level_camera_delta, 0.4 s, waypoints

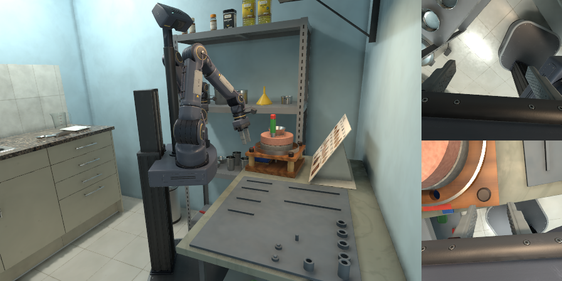R 172 340 1260, 23 97 -13, -50 0 -86, 46. L -61 293 1659, 0 100 0, 29 0 -96, 110. Base. Camera 503, -1 25 97, 100 5 0

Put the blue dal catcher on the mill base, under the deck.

R499461428500500500500 L500500500 B500500500
